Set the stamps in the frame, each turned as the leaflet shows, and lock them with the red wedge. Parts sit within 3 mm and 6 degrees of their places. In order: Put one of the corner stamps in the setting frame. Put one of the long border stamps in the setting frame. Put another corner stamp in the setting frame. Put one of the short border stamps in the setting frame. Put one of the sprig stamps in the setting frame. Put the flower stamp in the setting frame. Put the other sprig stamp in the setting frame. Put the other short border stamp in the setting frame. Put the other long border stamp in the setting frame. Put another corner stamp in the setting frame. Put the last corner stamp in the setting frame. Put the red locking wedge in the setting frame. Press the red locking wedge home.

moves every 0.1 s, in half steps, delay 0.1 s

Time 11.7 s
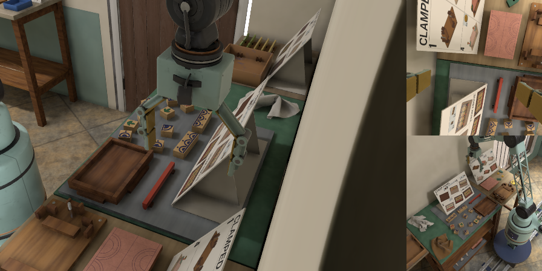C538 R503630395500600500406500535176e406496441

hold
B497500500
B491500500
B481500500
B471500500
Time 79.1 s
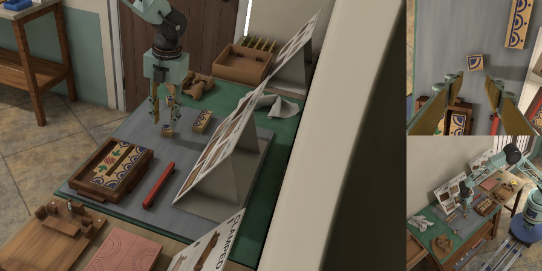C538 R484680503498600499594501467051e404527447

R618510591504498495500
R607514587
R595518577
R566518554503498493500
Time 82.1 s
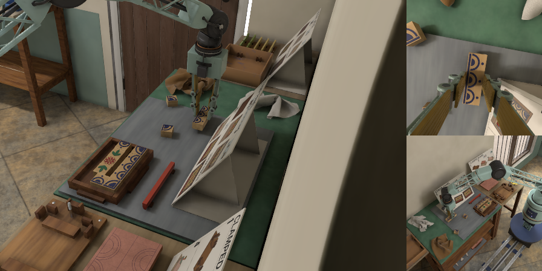C538 R514688527500600500595500469038e424558463

R458458467
R431482447499502502500
R410492431
R399496425
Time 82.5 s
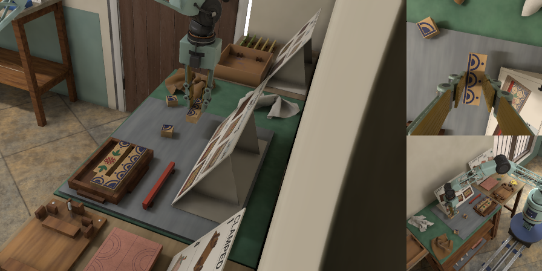C538 R506676521501600501595499468038e417545457

R398496424
R398496424496502505500
R396498423
R398498424
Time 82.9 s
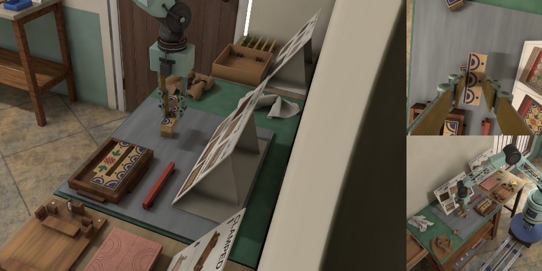C538 R484676505502600501595498467038e403525447

R400500423
R398498422498502506500
R398498424
R398498424
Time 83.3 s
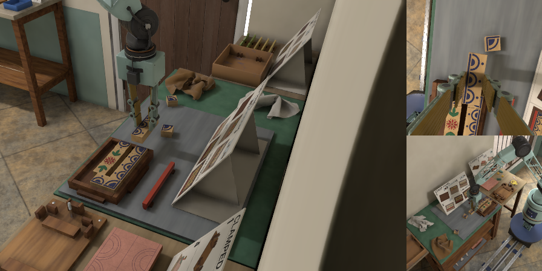C538 R463676488502600502594498467038e390512437

R399500425
R406500430
R417502439496502505500
R444502457
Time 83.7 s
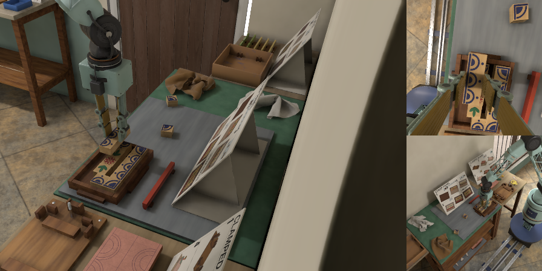C538 R442676473502600502594498466038e377502427

R471502477
R490500493
hold
R502500501
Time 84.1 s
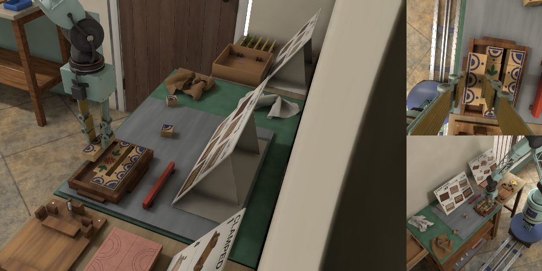C538 R433676466501600501594499465038e373499424

hold
hold
hold
R500514500
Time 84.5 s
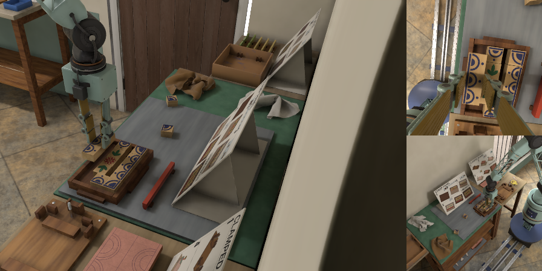C538 R433677466500600500594500465038e373499425

R502526501
R504528500
R508518497
R513510495
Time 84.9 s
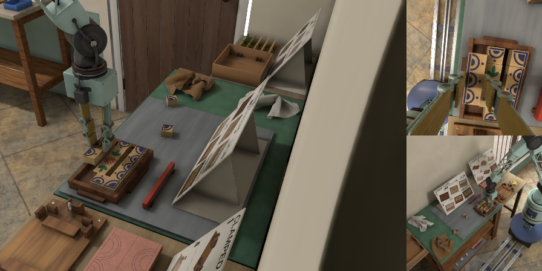C538 R434681466500600500594500465038e376501426

R518504493
R521500492
R520500493
R515500495
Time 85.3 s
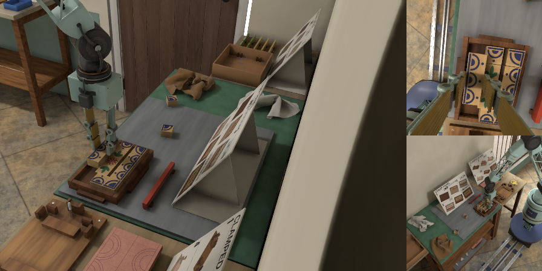C538 R437682465500600500594500465038e379502426

R505500498
R488500493
R474502489
R476506490
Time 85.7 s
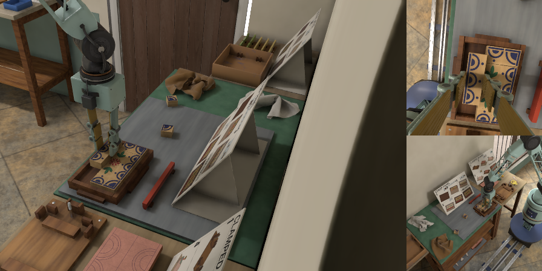C538 R438682464500600500594500465038e380503426

R483512493
R493516497
R496516500
R497516501
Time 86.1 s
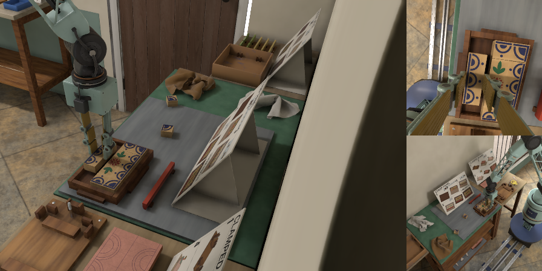C538 R435685462501600500594500465038e379502426

R498516499500500500510
R500510500500500500504
R500502500
hold
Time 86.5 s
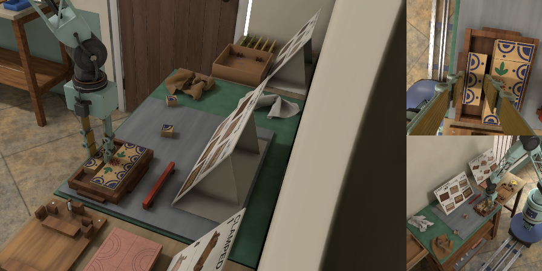C538 R434688462500600500594500465048e381504427

hold
hold
R500490500
R501478503
R509468519500496500500
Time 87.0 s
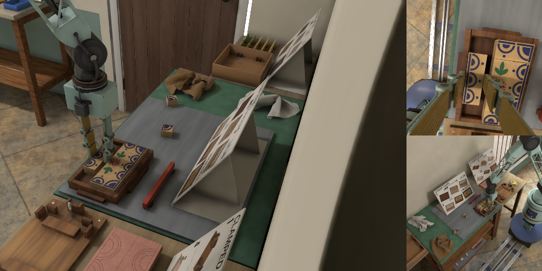C538 R434687462500600500594500465043e380503427

R521468542500492500500
R539480577499486502500
R552492603499482502509
R562504620500478500500
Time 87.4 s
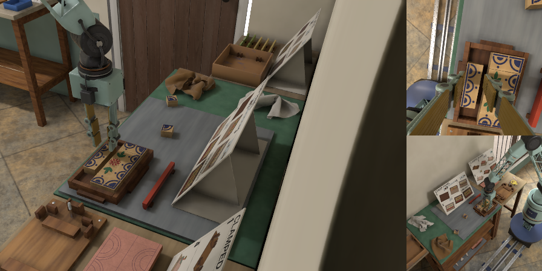C538 R438680471500600500596500471043e379503429

R564502625503478499500
R565502628503478499500
R565502628503476499500
R563502627503476497500
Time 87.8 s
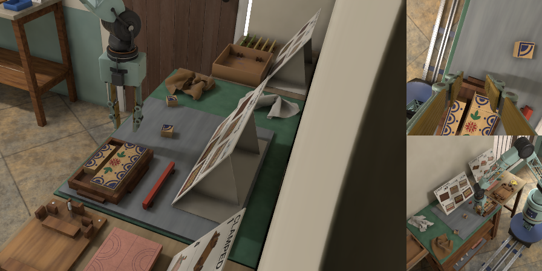C538 R452681496499600498599501486052e387514444

R564504625506478496500
R564504625506478496500
R566504626505476498500
R566504626505476498500
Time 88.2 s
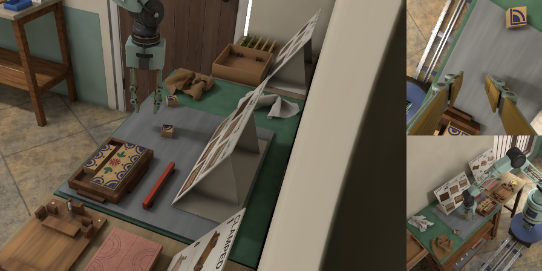C538 R465681523499600498600501503052e395528459

R565508623506478496500
R558514618506480496500
R553520605506482496500
R539518571504486495500
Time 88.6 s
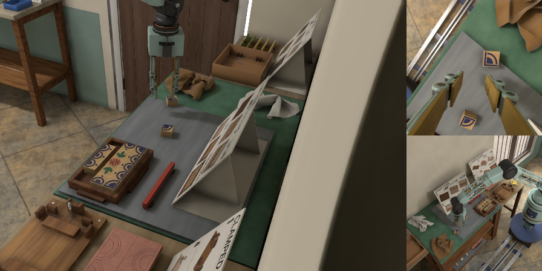C538 R477681548498600498598502519052e404546474

R520512539
R508502517506498496500
hold
hold
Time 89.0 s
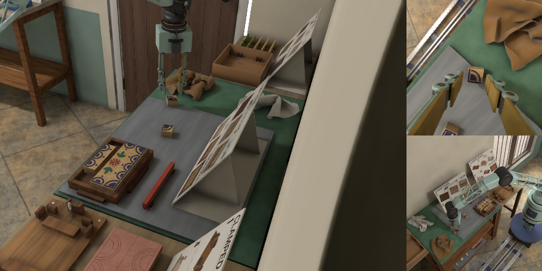C538 R483684559499600498597501525052e407557481

hold
R500514500
R499526502
R501532503
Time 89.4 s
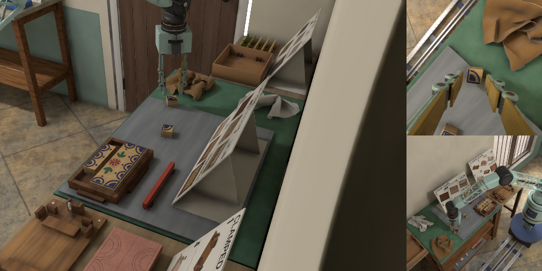C538 R483684559500600500597500525052e407556480

R502526501
R500520500
R500516500
R500510500
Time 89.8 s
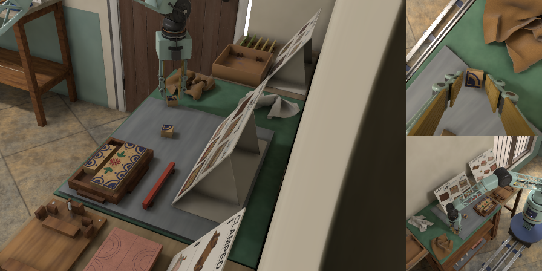C538 R483690559500600500597500525052e408558481

hold
hold
R500500500500500500476
hold
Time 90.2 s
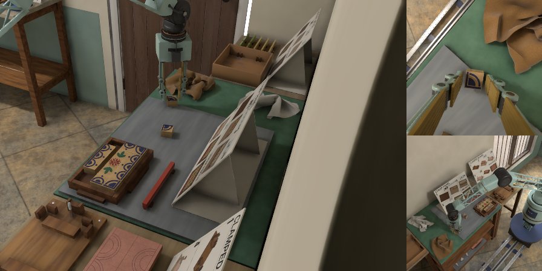C538 R483692559500600500597500525052e408559482

hold
hold
hold
hold
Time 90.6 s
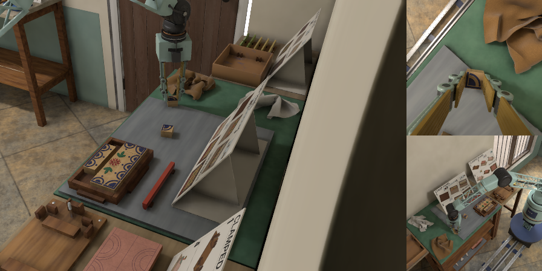C538 R483692559500600500597500525038e408559482

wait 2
R500488500
R500474500
R498446499
R496428494
R486434472500504500500
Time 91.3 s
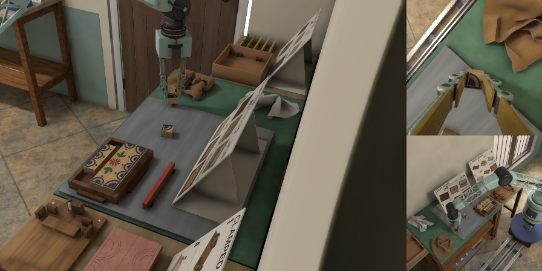C538 R483686559500600500597500525038e407556480

R473460445499508502500
R458482410499512502500
R446490386499516502500
R439496372497520501500
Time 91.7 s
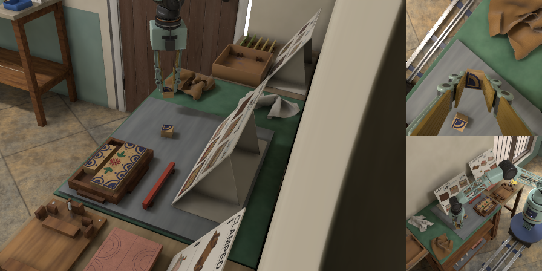C538 R478677548501600501598499520038e401542472

R437496371497520503500
R437498371496520505500
R440498370495520507500
R440500370493520506500
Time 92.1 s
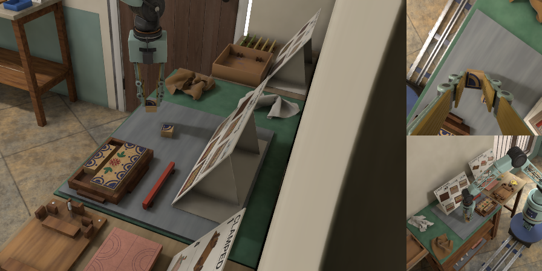C538 R465676521502600503600498506038e392522455

R439500368494520504500
R438498369494518504500
R438498369494518504500
R437500371494520504500
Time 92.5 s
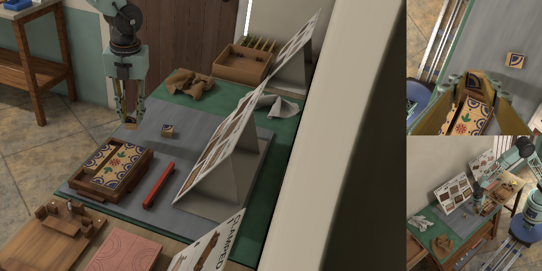C538 R453676497502600502600499493038e384510439

R438500369494520504500
R438500369494520504500
R439500372496520505500
R444502381495518502500
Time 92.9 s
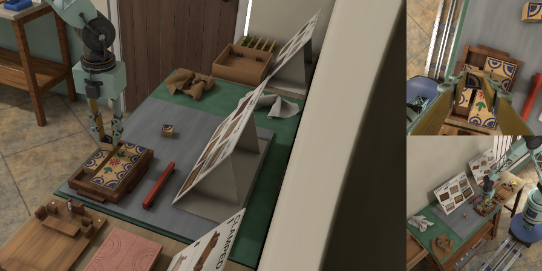C538 R439676466501600502597499477038e375500424

R450502394495516502500
R467502429495510502500
R482502460494506504500
R495500487
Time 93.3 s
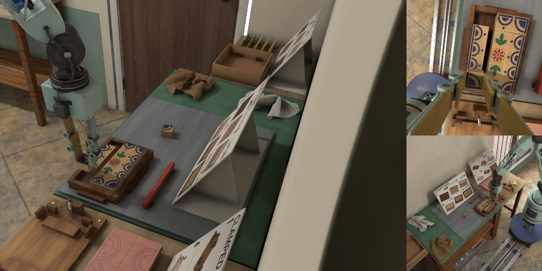C538 R428677444502600503594499466038e368494412

R501500498
hold
hold
R500516500
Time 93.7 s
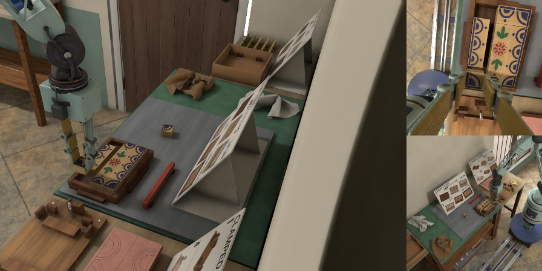C538 R427677443500600500594500465038e369494412

R502530501
R502538501
R500532500
R498528499
